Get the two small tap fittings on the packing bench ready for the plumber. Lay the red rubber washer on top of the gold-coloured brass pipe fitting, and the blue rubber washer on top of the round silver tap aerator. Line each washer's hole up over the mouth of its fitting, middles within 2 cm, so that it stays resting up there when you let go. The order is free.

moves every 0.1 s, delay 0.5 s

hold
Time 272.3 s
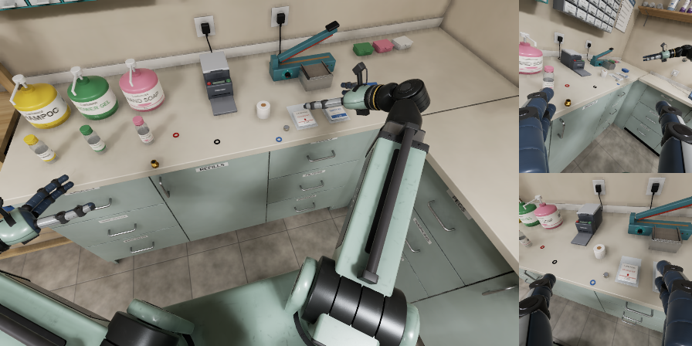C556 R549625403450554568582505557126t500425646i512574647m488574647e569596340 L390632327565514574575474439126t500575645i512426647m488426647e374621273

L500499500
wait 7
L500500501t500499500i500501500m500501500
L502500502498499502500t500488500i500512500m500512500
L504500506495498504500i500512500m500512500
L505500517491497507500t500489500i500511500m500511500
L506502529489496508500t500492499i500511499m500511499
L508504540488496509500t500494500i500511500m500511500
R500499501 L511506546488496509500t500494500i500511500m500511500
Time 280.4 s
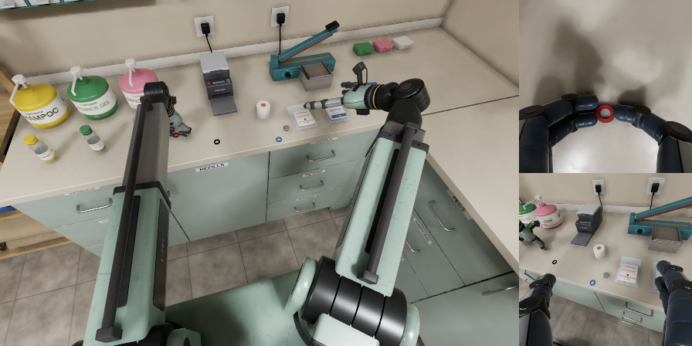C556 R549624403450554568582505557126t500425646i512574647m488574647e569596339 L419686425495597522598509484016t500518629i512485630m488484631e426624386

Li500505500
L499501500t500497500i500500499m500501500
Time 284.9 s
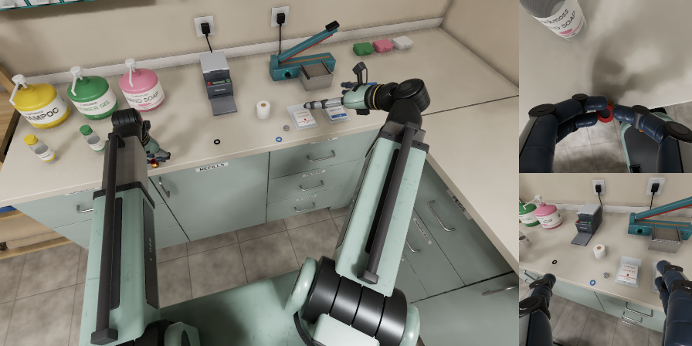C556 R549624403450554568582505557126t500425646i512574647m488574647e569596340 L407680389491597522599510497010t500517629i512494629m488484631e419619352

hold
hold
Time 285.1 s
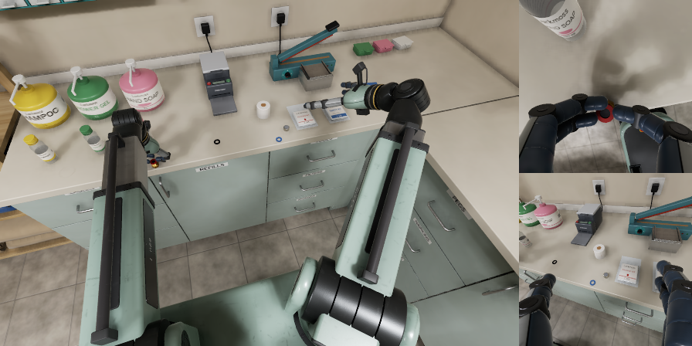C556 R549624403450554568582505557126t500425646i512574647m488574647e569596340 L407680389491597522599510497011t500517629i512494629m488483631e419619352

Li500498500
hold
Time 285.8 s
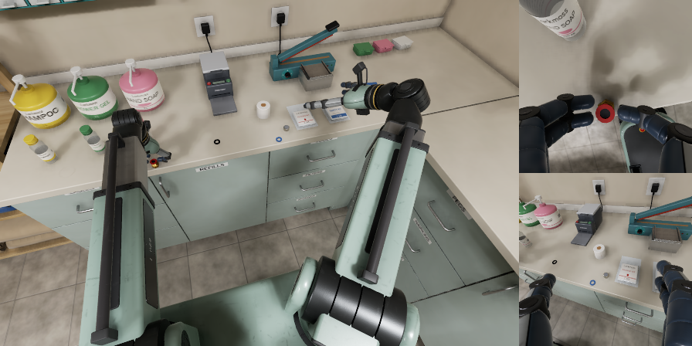C556 R549624403450554568582505557126t500425646i512574647m488574647e569596340 L407680389491597522599510497026t500522629i512479630m488479631e419619352

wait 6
R495505502499502499500t500511500i500488500m500488500 L500494500t500502500i500498500m500498500
R490512505498505498500t500512500 L500487499
R483521511497509497500t500511500i500489500m500489500 L500476496
R480526516496512496500t500508499i500490499m500490499 L499468490
R478529519495513496500t500506500i500489500m500489500 L499463478498498499500
R477530518493513496500t500506500i500489500m500489500 L499462466497496498500
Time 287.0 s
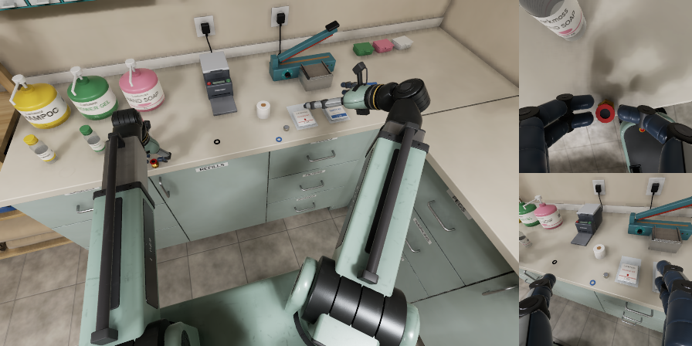C556 R549624403450554568582505557126t500425646i512574647m488574647e569596340 L407680389491597522599510497026t500522629i512479630m488479631e419619352

R476530513492513496500t500506500i500488500m500488500 L499465456495495498500
R476528508491513497500t500507500i500489496m500489496 L498469451495495497500
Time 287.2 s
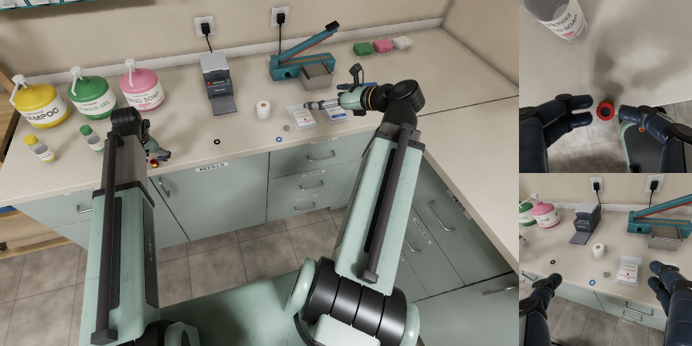C556 R547627404453556568584505554110t500435646i512563647m488563647e567597340 L407678389491597522599510497029t500524629i512478630m488477631e419618352

R477527502490512497500t500508500i500489492m500489492 L496474448494495497500
R478526499490511498500t500508500i500487485m500487485 L494477447494495497500
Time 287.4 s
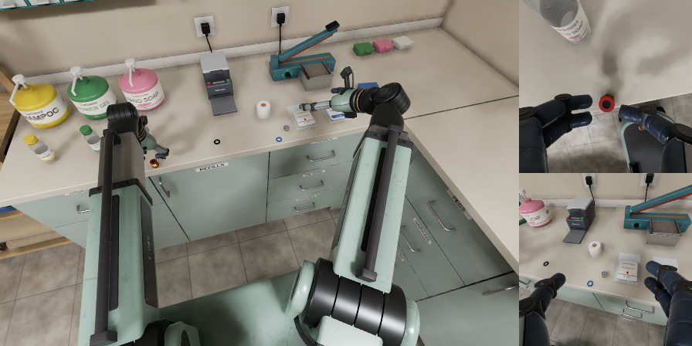C556 R545630406457557570587505550104t500438646i512560647m488560647e562599340 L407674388491597522599510497030t500524629i512477630m488477631e419614350

R480525499489511498500t500509497i500488487m500488487 L492480449494495498500
R482523501488510498500t500509493i500489491m500489491 L491482453494495498500
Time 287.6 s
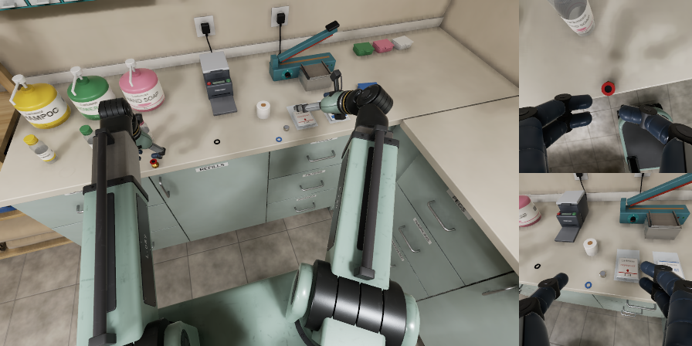C556 R541637410465562570591505541091t500443646i512551647m488551647e557601343 L407667381492598520600509499030t500524629i512477630m488477631e419609347

R484521504487509498500t500509490i500490497m500490497 L491486462495496499500
R486520505487509498500t500511487i500494499m500494499 L492489472496497499500
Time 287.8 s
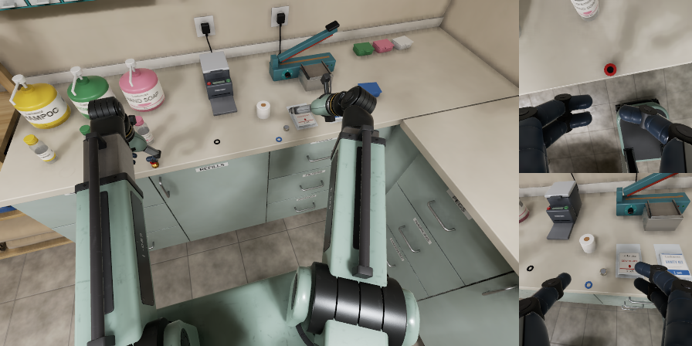C556 R537642411471566569594505534079t500447646i512543645m488543645e551603344 L406662373492598517600507502030t500524629i512477630m488477631e419605340

R487520506486508498500t500511490i500495500m500495500 L495493483
R488519506486508499500t500509493i500496500m500496500
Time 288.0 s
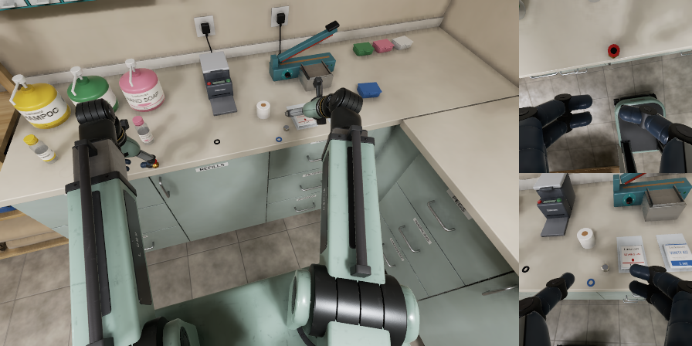C556 R534647411476570567596506528066t500452646i512535636m488535636e546605345 L405658364494599513600506504030t500524629i512477630m488477631e418601334

R488519506486507499500t500507497
R489518505486507499500t500506499
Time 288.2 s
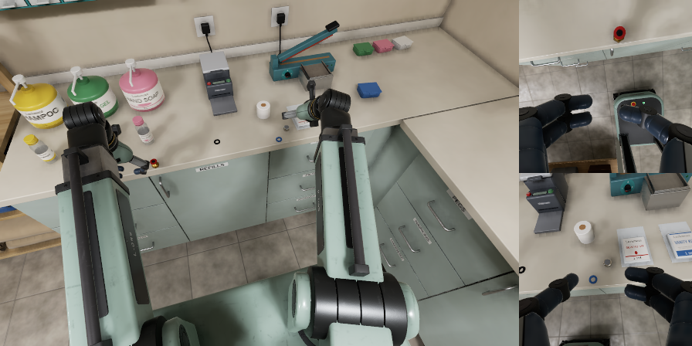C556 R531651411481575563597506522053t500458642i512529631m488529631e541606347 L404655356494599510600505507030t500524629i512477630m488477631e417599328

R490518505486507498500t500505500
R491517505486507498500t500505500
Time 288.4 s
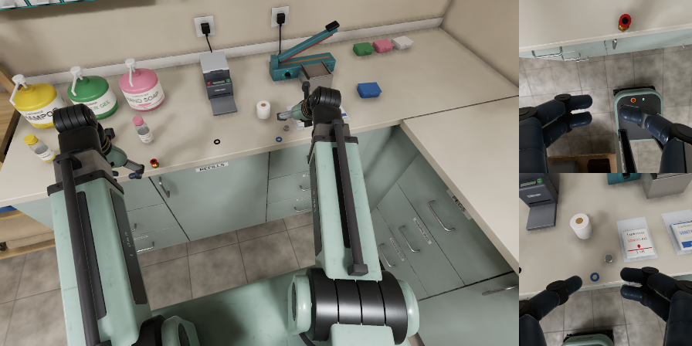C556 R529654412485580558598507516042t500465634i512524631m488524631e538607351 L403653352495599508600505509030t500524629i512477630m488477631e416597324

R491517505486507498500t500505499i500498499m500498499
R492517505486506498500t500500499i500499500m500499500
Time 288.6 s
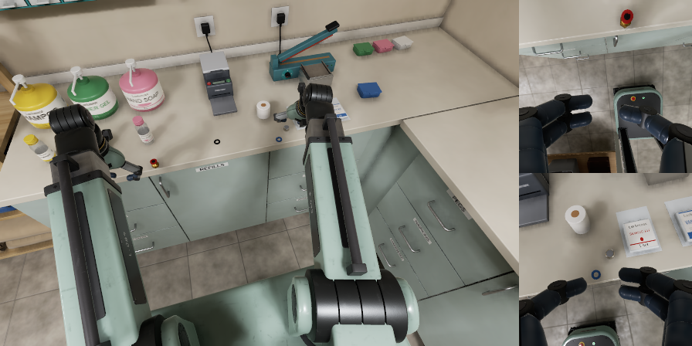C556 R527658413488584552599507511035t500471630i512522631m488522631e535607355 L402653350495600508600505509030t500524629i512477630m488477631e415597323

R493517504485506498500t500500501i500501500m500501500
R493517504485506498500i500501500m500501500
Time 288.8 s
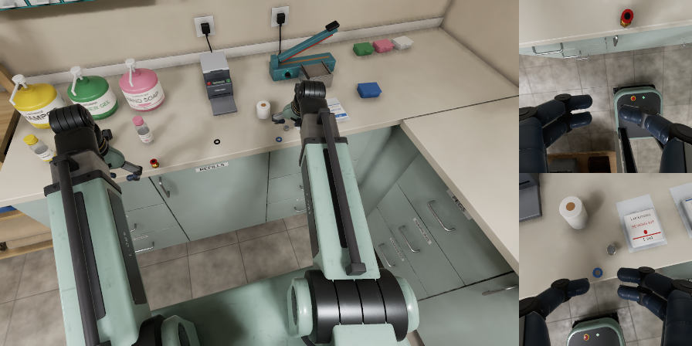C556 R525660413490587547599508508031t500473629i512521631m488521631e532608359 L402653350495600508600505509030t500524629i512477630m488477631e415597323

R493516504485506498500
R494516504486506498500
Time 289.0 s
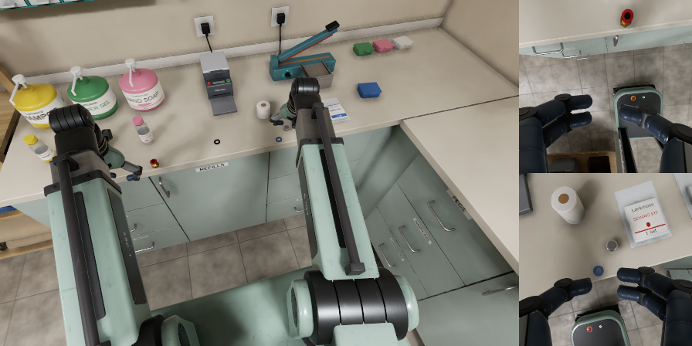C556 R523664414493592539600507502027t500477629i512521631m488521631e530608364 L402653350495600508600505509030t500524629i512477630m488477631e415596323

R494516504486506498500
R495517503486506498500
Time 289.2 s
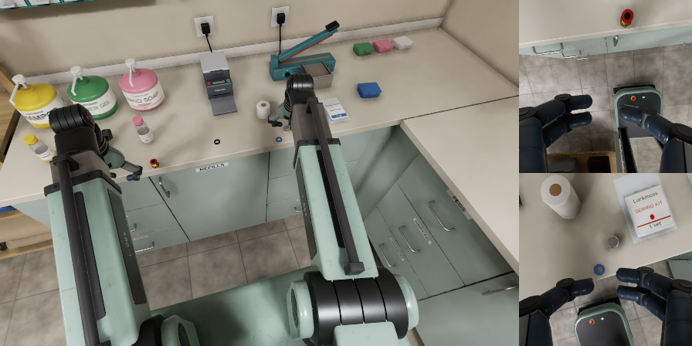C556 R522667415495595532600506498025t500478628i512520630m488520630e527609369 L402653350495600508600505509030t500524629i512477630m488477631e415596323

R496518503487505498500
R497519503490504498500
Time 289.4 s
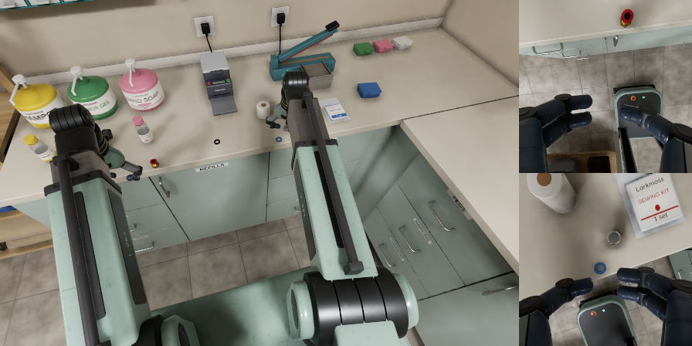C556 R521670415497597523600504494026t500477630i512521630m488521630e525610375 L402653350495600508600505509030t500524629i512477630m488477631e415597323

R498519502493503499500
R498518501
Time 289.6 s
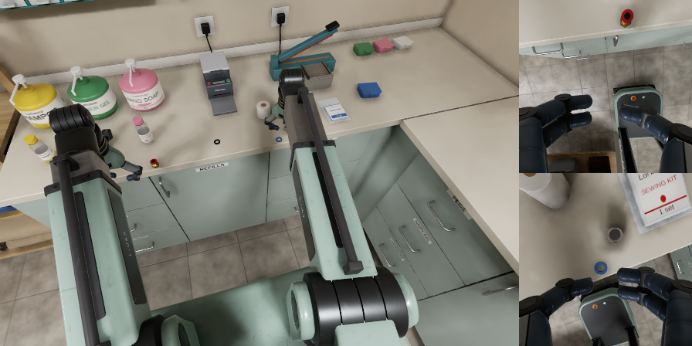C556 R520673416499599515599502490026t500477630i512521630m488521630e523612380 L402653350495600508600505509030t500524629i512477630m488477631e415597323

R499512500
hold
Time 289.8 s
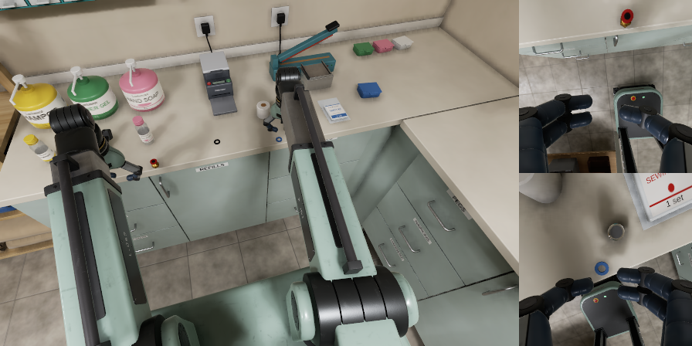C556 R519676416501600507599500487026t500477630i512521630m488521630e522614385 L402653350495600508600505509030t500524629i512477630m488477631e415597323

hold
hold
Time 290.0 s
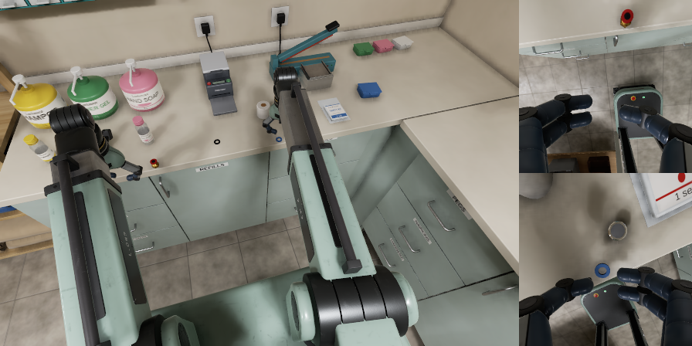C556 R519679416502600502599499484026t500477630i512521630m488521630e521616390 L402653350495600508600505509030t500524629i512477630m488477631e415597323

hold
hold
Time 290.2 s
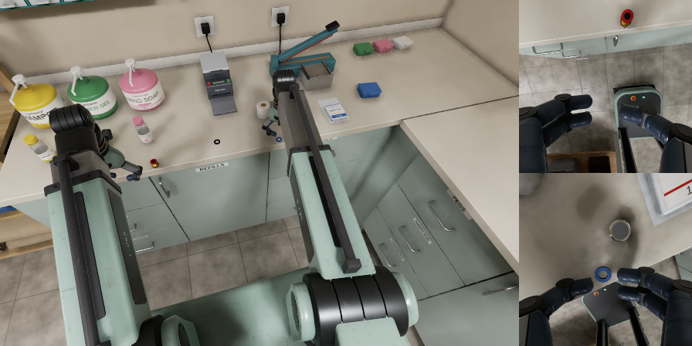C556 R519682416502600499599498484026t500477630i512521630m488521630e520619392 L402653350495600508600505509030t500524629i512477630m488477631e415597323

hold
hold
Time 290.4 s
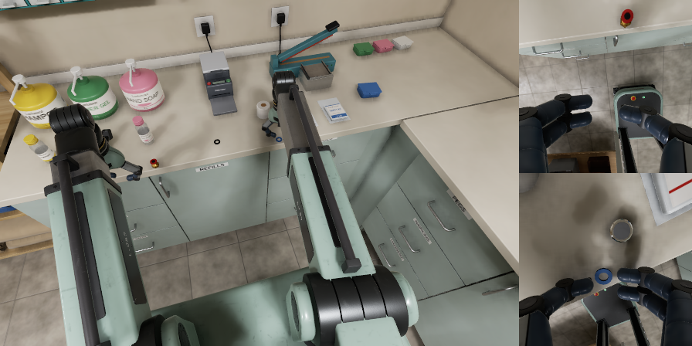C556 R519683416502600499599498483026t500477630i512521630m488521630e520620392 L402653350495600508600505509030t500524629i512477630m488477631e415597323

hold
R500502500501499500500
R499506500
R499508500
R499507500
R500505500
R500503500
hold
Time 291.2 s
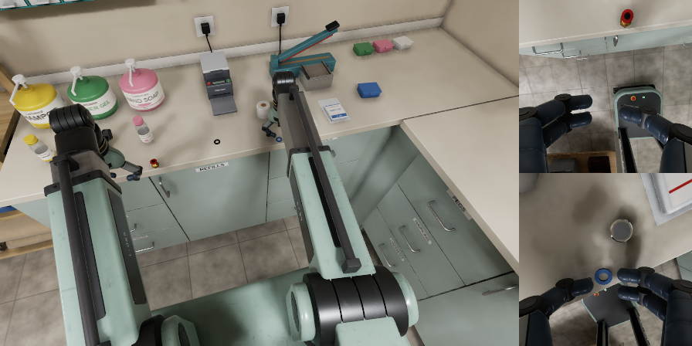C556 R519683417502600500599498484026t500477630i512521630m488521630e520620392 L402653350495600508600505509030t500524629i512477630m488477631e415597323

hold
hold
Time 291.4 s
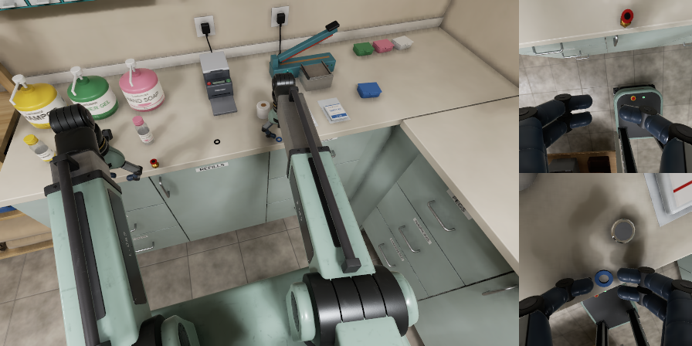C556 R518685417502600500599498484026t500477630i512521630m488521630e520622392 L402653350495600508600505509030t500524629i512477630m488477631e415597323

Rt500506499i500495500m500495500
hold
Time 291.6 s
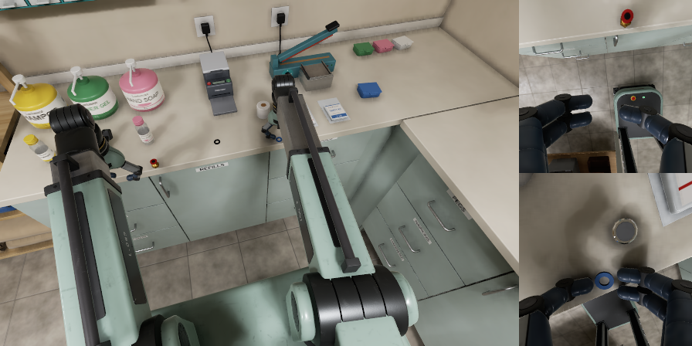C556 R518686417502600500599498484026t500477630i512521630m488521630e520623392 L402653350495600508600505509030t500524629i512477630m488477631e415597323

hold
Rt500503500i500495500m500495500
Ri500495500m500495500
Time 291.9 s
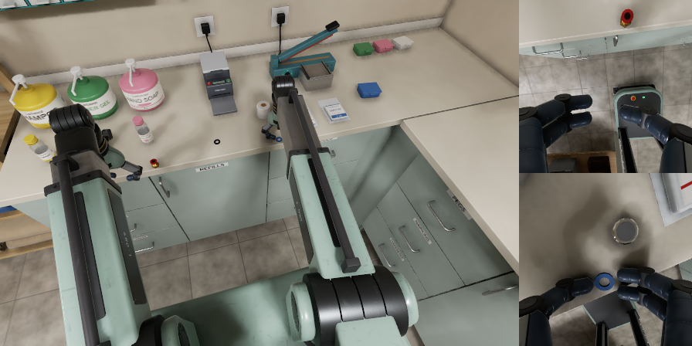C556 R518686417502600500599498484026t500478630i512521630m488521630e520623392 L402653350495600508600505509030t500524629i512477630m488477631e415597323

Rt500497500m500501500
R500500499t500499500i500500499m500500499
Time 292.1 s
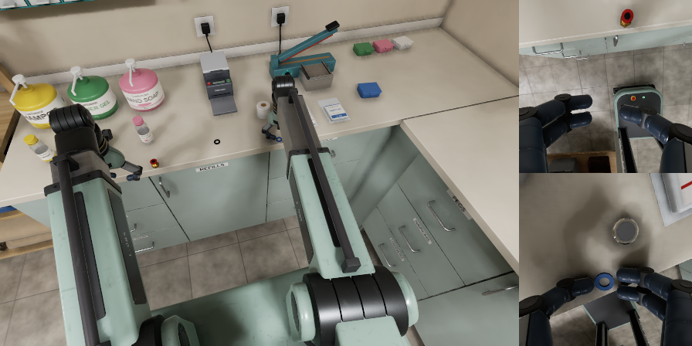C556 R518686417502600500599498484022t500480630i512519630m488519630e520623392 L402653350495600508600505509030t500524629i512477630m488477631e415597323

R500501499t500502499i500499499m500498499
hold
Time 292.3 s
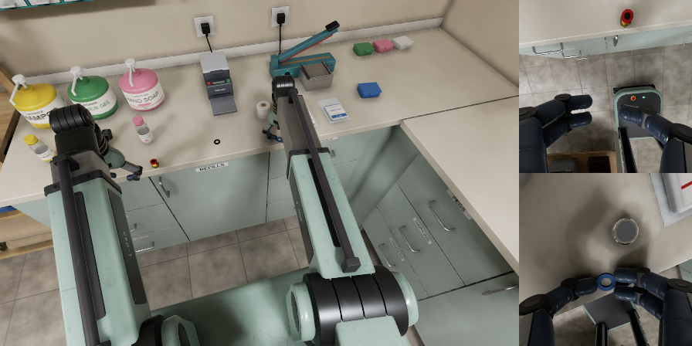C556 R518686417502600500599498484016t500483629i512516630m488517630e520623392 L402653350495600508600505509030t500524629i512477630m488477631e415597323

Ri500499500
R500501500
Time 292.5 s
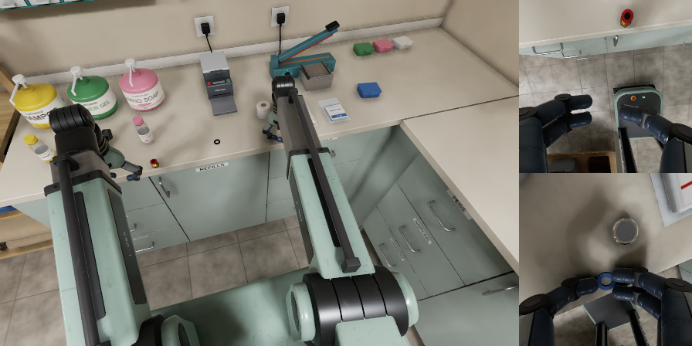C556 R518686417502600500599498484014t500483630i512514631m488515631e520623392 L402653350495600508600505509030t500524629i512477630m488477631e415597323

hold
hold
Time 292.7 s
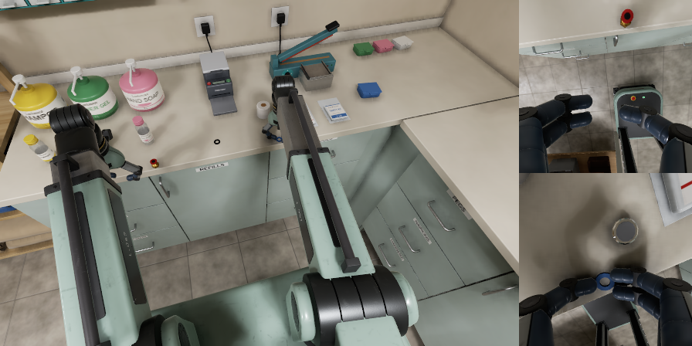C556 R518687417502600500599498484015t500482629i512513630m488515630e520623392 L402653350495600508600505509030t500524629i512477630m488477631e415597323

Rm500497499
Ri500498499
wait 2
R500496500
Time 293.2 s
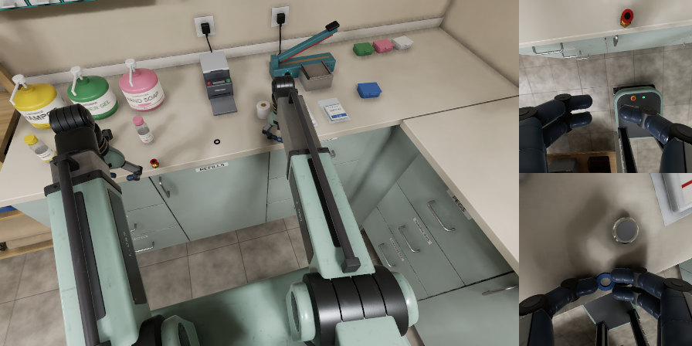C556 R518687416502600500599498484014t500483629i512514630m488515630e520623392 L402653350495600508600505509030t500524629i512477630m488477631e415597323

R500490500
R501481501500501500500
R504473503500502500500
R513471510500503500500
R521476518499504500500
R522490522499504500500
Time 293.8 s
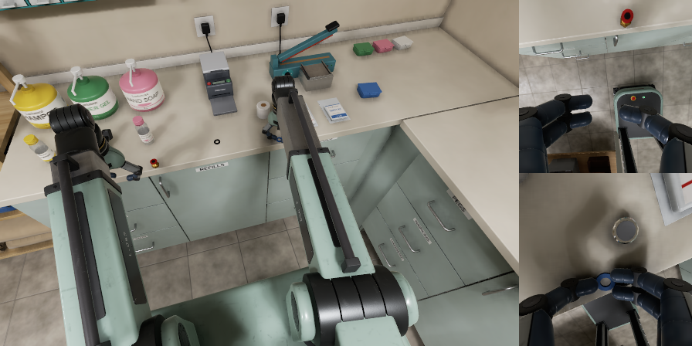C556 R518687416502600500599498484014t500483629i512513630m488515630e520623392 L402653350495600508600505509030t500524629i512477630m488477631e415597323

R516504521499504500500
R509508514
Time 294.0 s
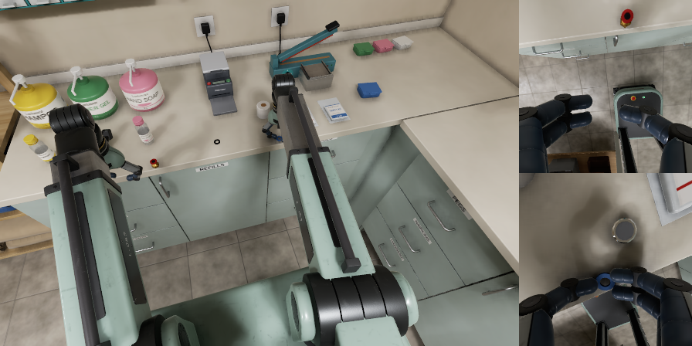C556 R518684416502600500599498484014t500483630i512513630m488514630e520621391 L402653350495600508600505509030t500524629i512477630m488477631e415596323

hold
hold
